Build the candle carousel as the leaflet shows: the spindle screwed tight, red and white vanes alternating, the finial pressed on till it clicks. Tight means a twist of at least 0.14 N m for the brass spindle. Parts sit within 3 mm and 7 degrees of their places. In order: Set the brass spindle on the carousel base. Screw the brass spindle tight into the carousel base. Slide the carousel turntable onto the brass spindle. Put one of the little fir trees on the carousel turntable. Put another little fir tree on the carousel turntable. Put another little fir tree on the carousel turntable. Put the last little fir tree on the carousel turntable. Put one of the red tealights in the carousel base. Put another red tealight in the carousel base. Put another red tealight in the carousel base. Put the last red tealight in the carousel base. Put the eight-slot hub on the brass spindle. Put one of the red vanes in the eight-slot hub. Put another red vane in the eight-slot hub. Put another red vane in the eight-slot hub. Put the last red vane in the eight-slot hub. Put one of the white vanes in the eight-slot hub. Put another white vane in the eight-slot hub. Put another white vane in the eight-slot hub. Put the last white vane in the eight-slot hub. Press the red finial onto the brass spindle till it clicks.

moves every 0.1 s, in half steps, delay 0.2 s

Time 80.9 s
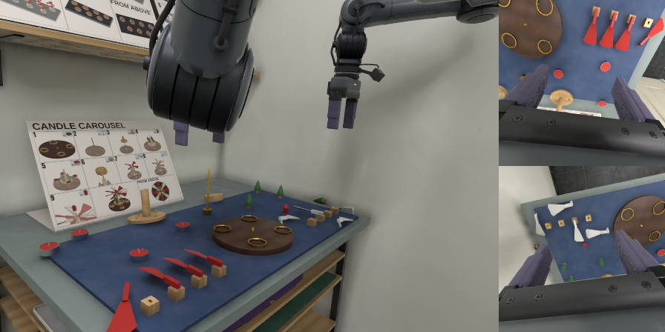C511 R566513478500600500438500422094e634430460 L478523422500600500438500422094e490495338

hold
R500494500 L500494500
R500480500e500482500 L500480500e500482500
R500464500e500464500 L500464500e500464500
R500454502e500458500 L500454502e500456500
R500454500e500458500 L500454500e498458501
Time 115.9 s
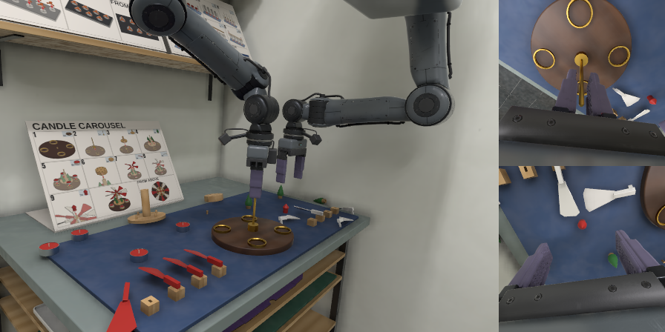C511 R538559505500600500437500422094e611494452 L510558452501600500499500600018e458458408

L500502500500392500500
L500502498500392500500e512530476
L500500500500392500500
L500500500500392502500
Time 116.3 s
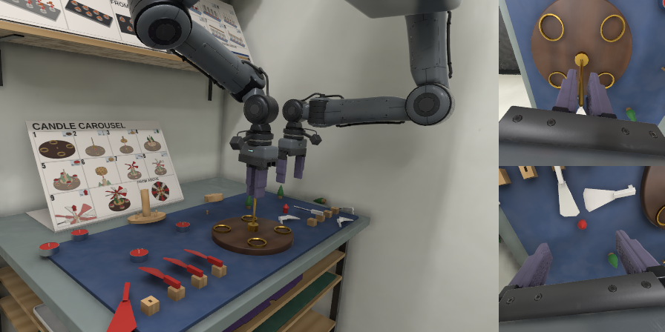C511 R538559505500600500437500422094e611494452 L510559452501600500426500567018e460465403

L500500500500390500500e511516488
L500500500500390500500e500500500
L498500501500392500500
L502500500500392500500e514520483
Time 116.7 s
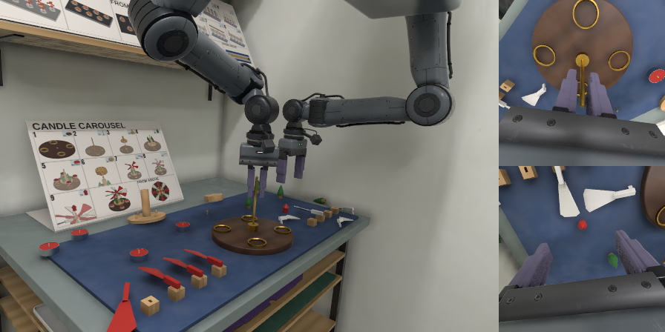C511 R538559505500600500437500422094e611494452 L510559452500600500401500489018e463470398

L502500499498400500500
L500500502500438500500
hold
hold
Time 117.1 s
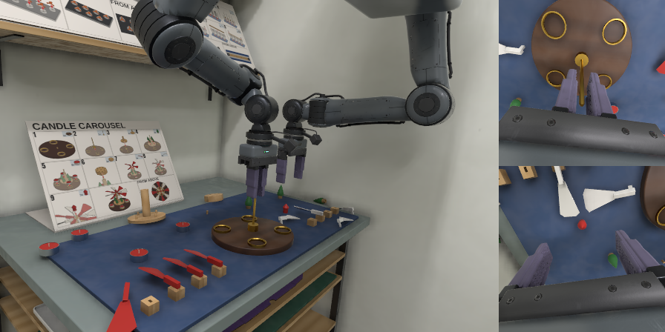C511 R538559505500600500437500422094e611494452 L510558453500600500436500424018e466473396

L500500500500500500482
hold
hold
hold
hold
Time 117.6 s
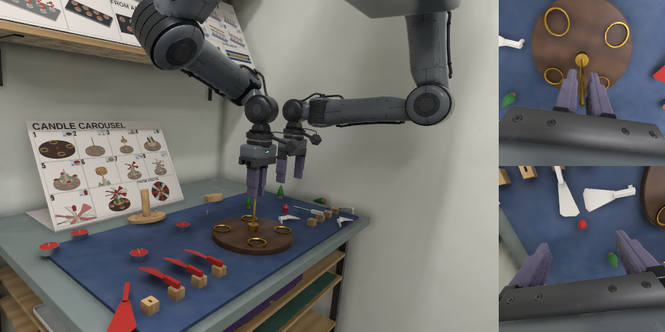C511 R538559505500600500437500422094e611494452 L510559453500600500439500421011e466474395

hold
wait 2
L500500500500522500500
L500502500500558500500
L500504500500582500500
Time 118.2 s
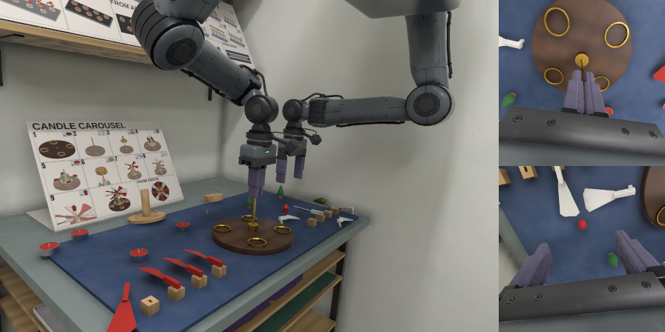C511 R538559505500600500437500422094e611494452 L510559453500600500437500422005e466474395

L500506500500590500500
L500506500500590500500
L500504500500590500500
L500504500500592500500
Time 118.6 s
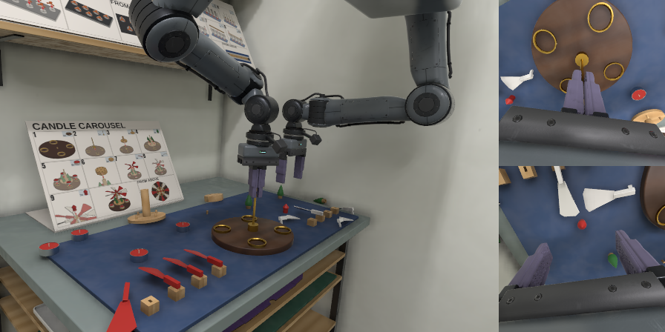C511 R538559505500600500437500422094e611494452 L510559453500600500404500473005e464470398

L500502500500592500500
L500502500500590500500
L500504500500590500500
L498504500500590500500
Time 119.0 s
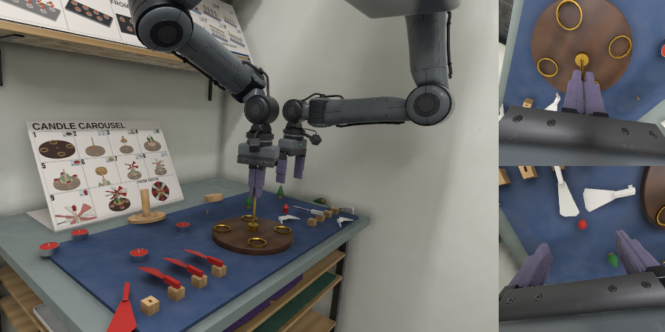C511 R538559505500600500437500422094e611494452 L510559453500600500409500542005e461465402

L498502500500590500500
L498502500500590500500
L498504500500590500500
L498504500500590500500
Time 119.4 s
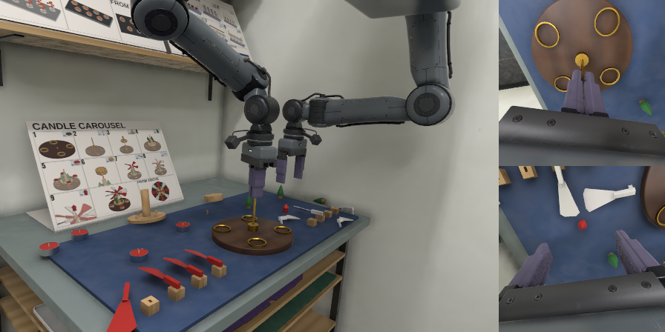C511 R538559505500600500437500422094e611494452 L510559453500600500457500590005e459460407

L498502500500590500500
L498502500500592500500
L498504500500590500500
L498504500500590500500
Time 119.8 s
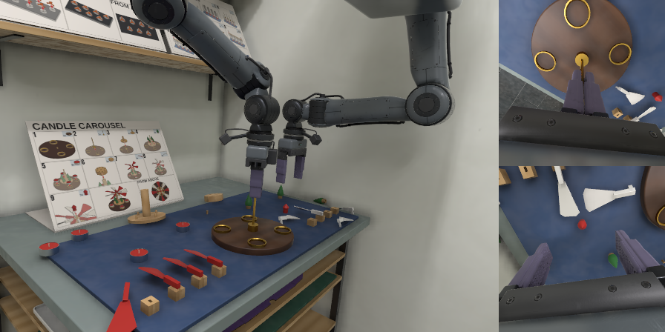C511 R538559505500600500437500422094e611494452 L510559452500600500525500597005e458454412

L500502502500590500500
L500502502500590500500
L500504502500590500500
L500504502500590500500
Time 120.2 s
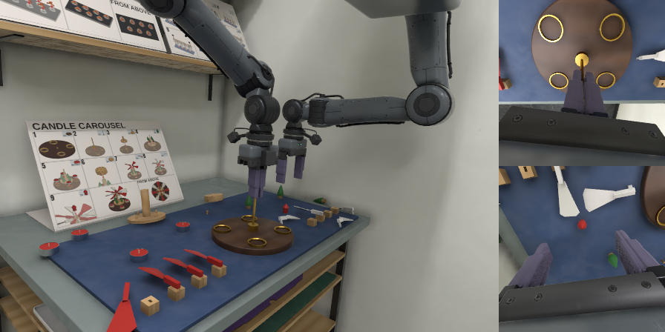C511 R538559505500600500437500422094e611494452 L510559452500600500581500558005e458448418

L500502502500590500500
L500502502500570500500
L500502502500534500500
hold
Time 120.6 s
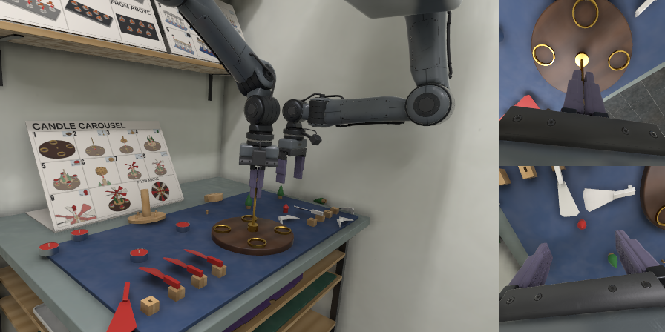C511 R538559505500600500437500422094e611494452 L510559452500600500600500494005e460441424

hold
L500500500500500500500
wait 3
L500500500500500500513
hold
hold
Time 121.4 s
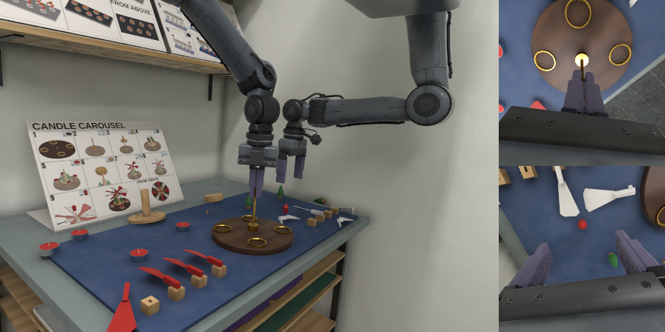C511 R538559505500600500437500422094e611494452 L510559452500600500599500485005e461440425

hold
L500500500500496500500
L501500502500460500500e489534469
L500502502500416500500
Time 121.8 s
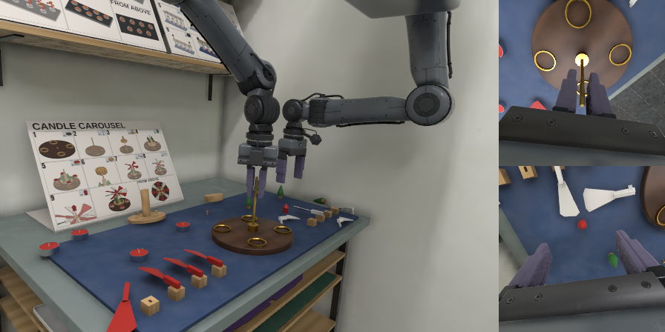C511 R538559505500600500437500422094e611494452 L510559452500600500599500485018e461440425

L499504498500396500500
L500502500500392500500
L500500500500392500500
L498500500500392500500
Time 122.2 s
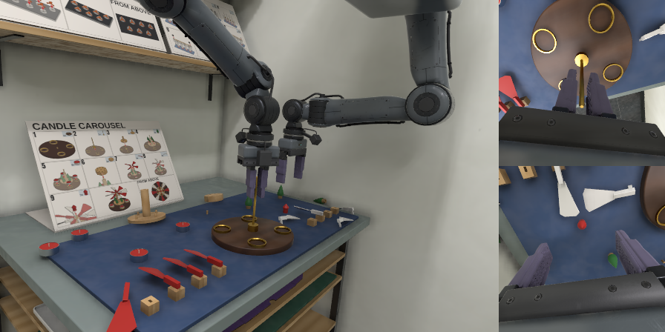C511 R538559505500600500437500422094e611494452 L510559453500600500589500547018e458448418

L500500500500392500500
L500502500500392500500e505528479
L500502500500392500500
L500500502500392500500e509526480
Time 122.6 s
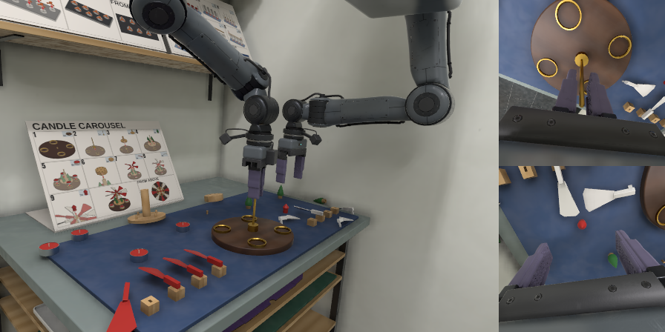C511 R538559505500600500437500422094e611494452 L510559452501600500525500597018e458457409

L500500498498392500500
L500500500498392500500
L500500500500392500500
L500500500500392500500
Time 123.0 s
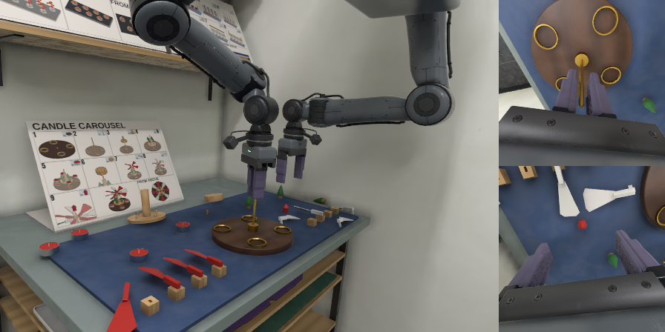C511 R538559505500600500437500422094e611494452 L510559452501600500445500583018e460463404

L500502498500392500500e515528479
L500502500500392502500e511516490
L500500502500392500500e504502501
L500498502500390500500
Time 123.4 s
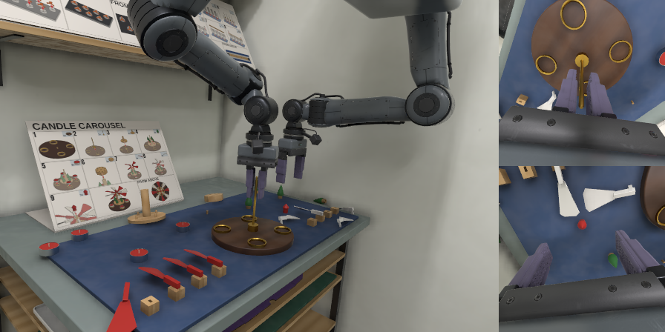C511 R538559505500600500437500422094e611494452 L510559452500600500401500515018e463470398

L500500500500390500500e514520483
L502502499500396500500
L500500500500430500500
L500500500500474500500
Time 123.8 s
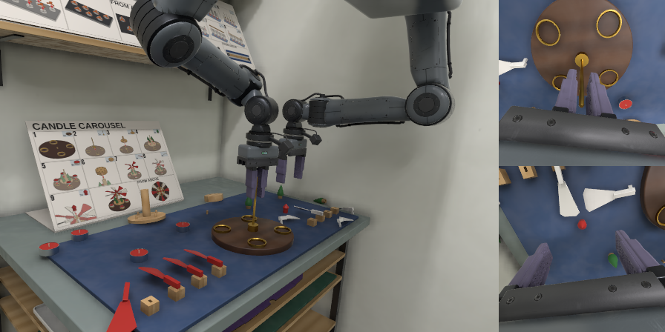C511 R538559505500600500437500422094e611494452 L510559452500600500423500436018e465473396

L500500500500494500500
L500500500500500500482
hold
hold
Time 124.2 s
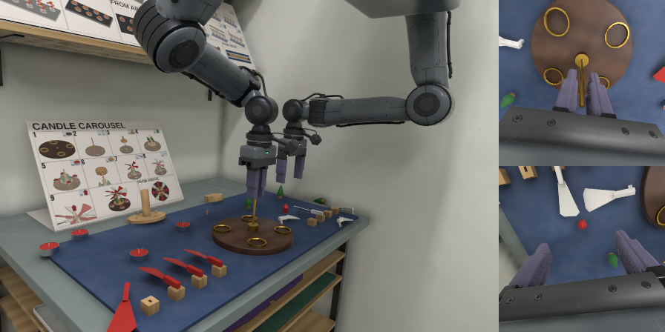C511 R538559505500600500437500422094e611494452 L510559453500600500439500421018e467475394

hold
hold
hold
hold
hold
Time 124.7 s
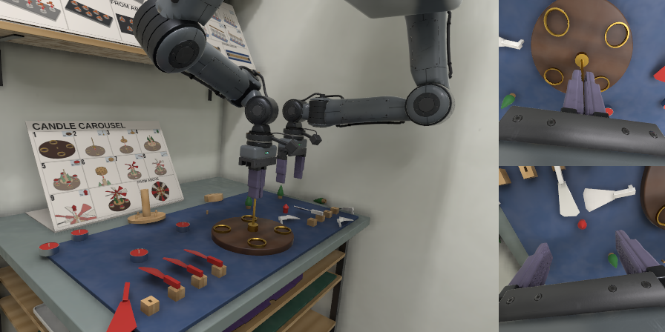C511 R538559505500600500437500422094e611494452 L510559453500600500438500421006e467475394

L500500500500514500500
L500502500500550500500
L500504500500580500500
L500504500500588500500
L500504500500590500500
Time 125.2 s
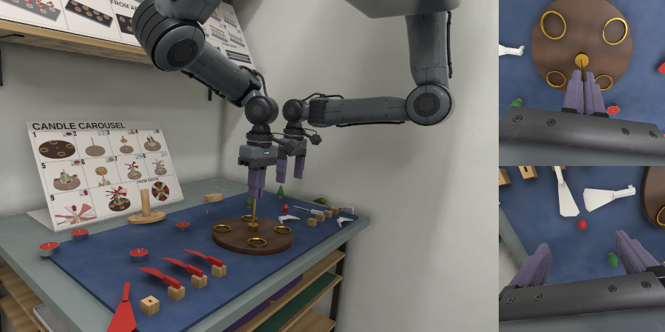C511 R538559505500600500437500422094e611494452 L510559453500600500426500433005e466474395

L500504500500592500500
L500504500500592500500
L500504500500590500500
L500502500500590500500
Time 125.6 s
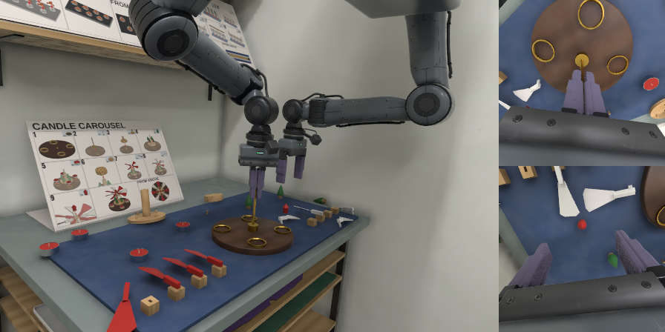C511 R538559505500600500437500422094e611494452 L510559453500600500400500496005e463469399

L500502500500590500500
L500504500500590500500
L500504500500592500500
L500504500500592500500
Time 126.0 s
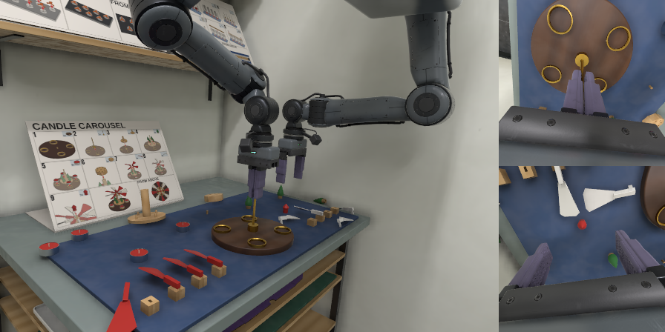C511 R538559505500600500437500422094e611494452 L510559453500600500421500561005e461464403

L500502500500590500500
L500502500500590500500
L500504500500590500500
L500504500500590500500
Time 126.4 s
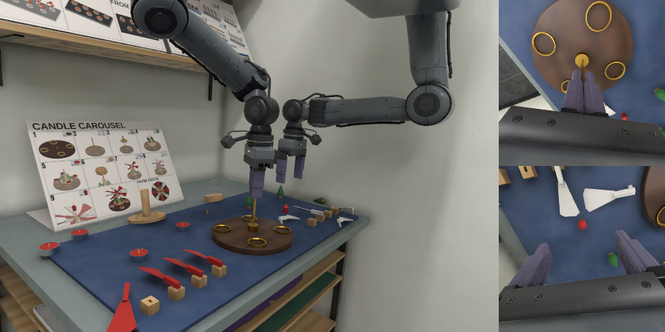C511 R538559505500600500437500422094e611494452 L510559453500600500479500598005e459459408

L500504500500590500500
L500502500500590500500
L500502500500590500500
L500504500500592500500
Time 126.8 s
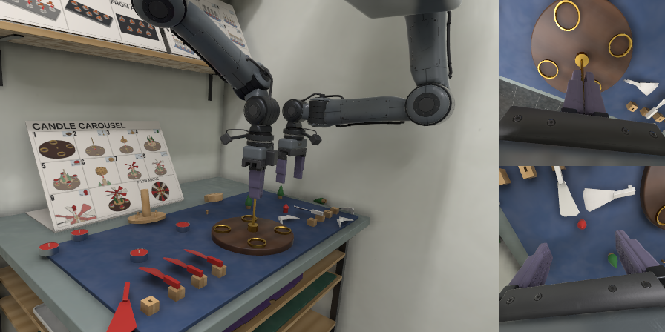C511 R538559505500600500437500422094e611494452 L510559452500600500546500589005e458453414

L500504500500592500500
L500502500500590500500
L500502500500590500500
L500502500500576500500
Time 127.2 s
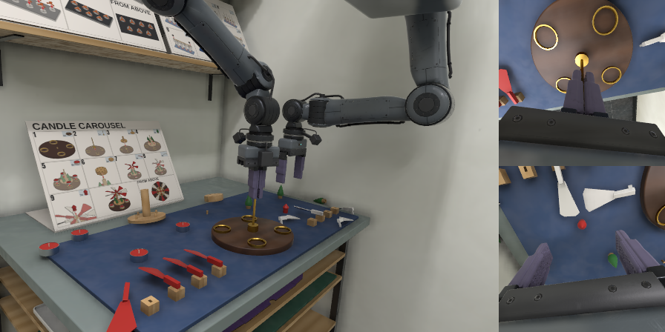C511 R538559505500600500437500422094e611494452 L510559452500600500593500538005e459446420

L500502500500540500500
hold
hold
L500502500500500500512
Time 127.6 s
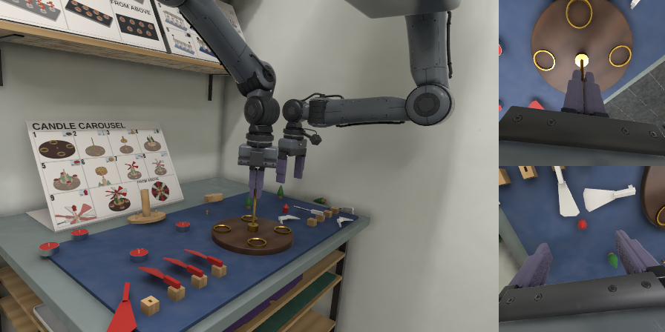C511 R538559505500600500437500422094e611494452 L510559452500600500599500487005e460441425

hold
hold
hold
hold
hold
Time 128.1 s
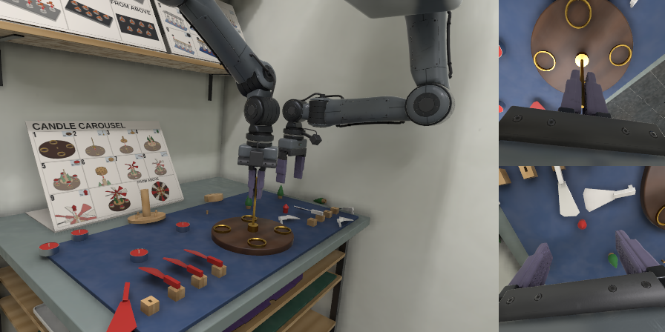C511 R538559505500600500437500422094e611494452 L509559452500600500599500486016e460441425

L500500502500496500500
L501500502500462500500e490530473
L500500500500418500500
L499502496500396500500
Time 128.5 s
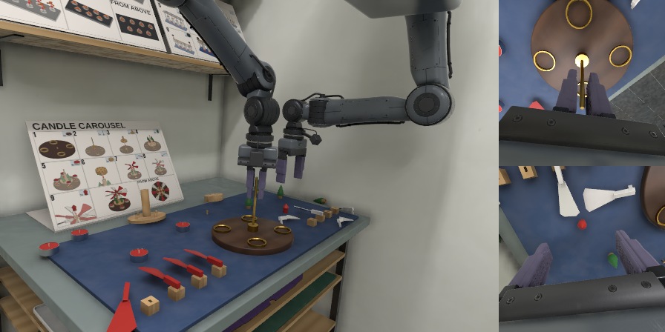C511 R538559505500600500437500422094e611494452 L510559453500600500600500491017e461441425

L500500500500392500500
L500500500500392500500
L500502500500392500500
L500502500500392500500
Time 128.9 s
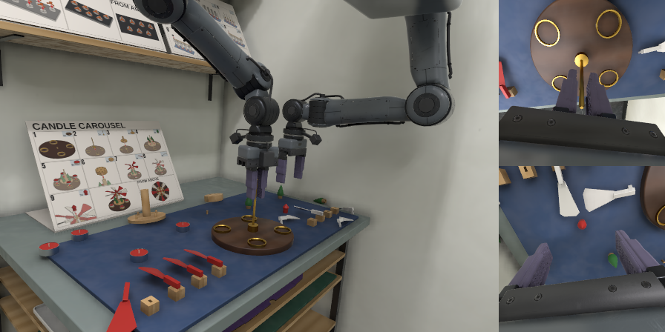C511 R538559505500600500437500422094e611494452 L510559453500600500577500564017e458451415

L500500500500392500500e506526477
L498500500500392500500
L500500502500392500500e510528478
L500502498498392500500
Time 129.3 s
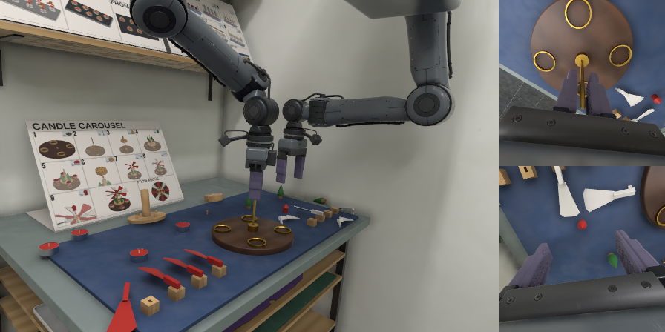C511 R538559505500600500437500422094e611494452 L510559453501600500504500600017e459459408

L500500500500392500500
L500500500500392500500
L500500500498392500500e517528479
L500500500498392500500
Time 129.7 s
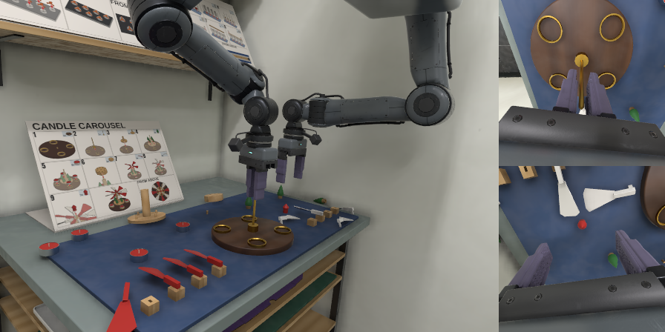C511 R538559505500600500437500422094e611494452 L509559452500600500428500570017e461466402

L500500500500392500500e515522481
L500502500500390502500e505506495
L500500502500392500500e504504499
L501498502500392500500
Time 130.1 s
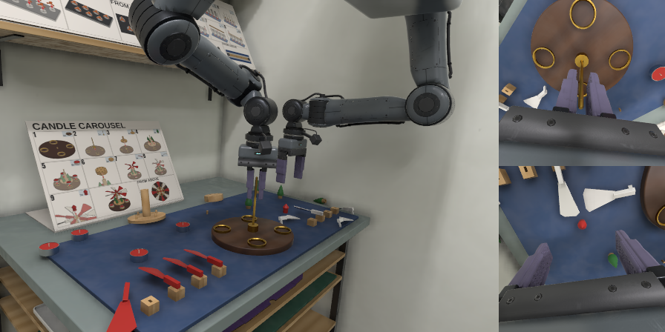C511 R538559505500600500437500422094e611494452 L510560452501600500400501494017e464472397

L500500498500394500500
L502502499500428500500
hold
L500500502500496500500
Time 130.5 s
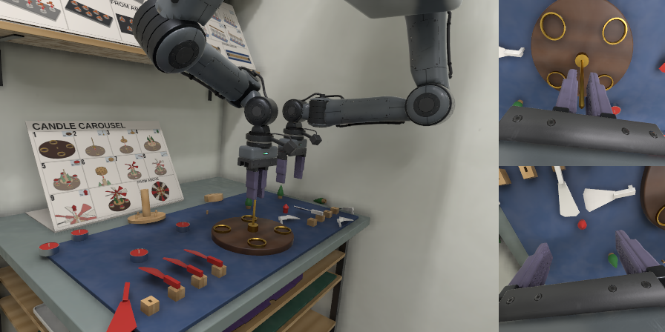C511 R538559505500600500437500422094e611494452 L510560452500600500434500425017e467475394

L498500500500500500483
L500500500
hold
hold
hold
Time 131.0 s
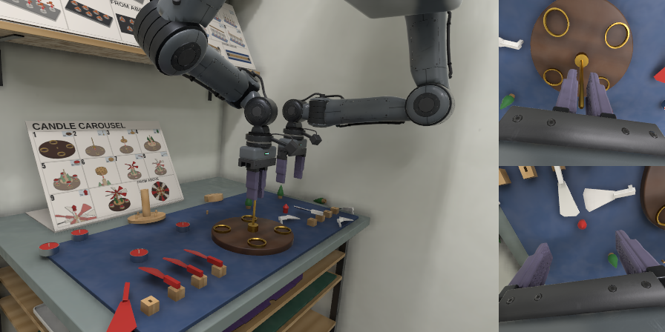C511 R538559505500600500437500422094e611494452 L510560452500600500439500421017e468476393

hold
hold
hold
L500500500500514500500
L500502500500550500500
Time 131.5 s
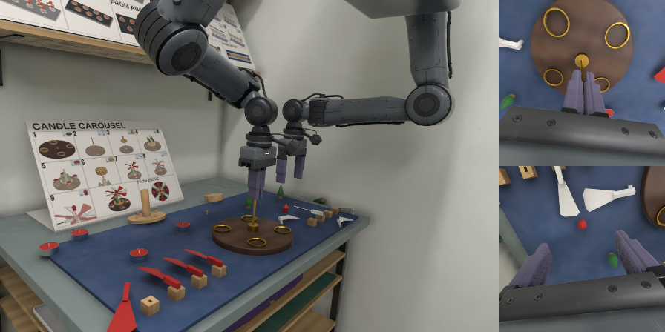C511 R538559505500600500437500422094e611494452 L510560453500600500438500421005e468476393

L500502500500580500500
L500504500500590500500
L500504500500592500500
L500502500500592500500
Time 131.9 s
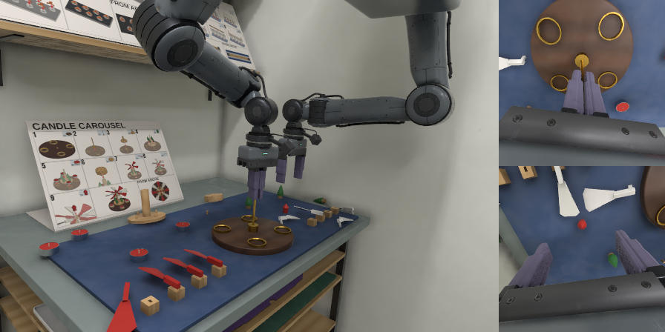C511 R538559505500600500437500422094e611494452 L510560453500600500415500447005e466474395

L500502500502592500500
L500504500502592500500
L500504500500592500500
L500504500500592500500
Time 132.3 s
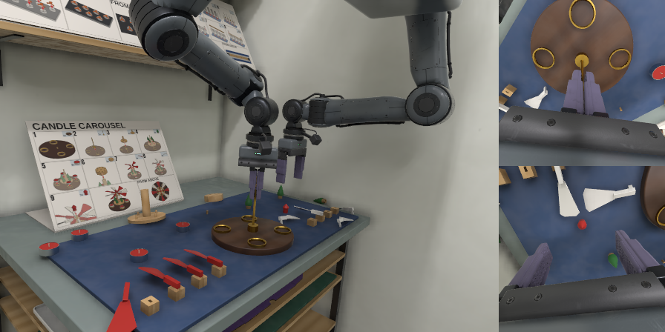C511 R538559505500600500437500422094e611494452 L510560453500600500401500514005e463469399

L500502500500592500500
L500502500500592500500
L500504500500592500500
L500504500500590500500
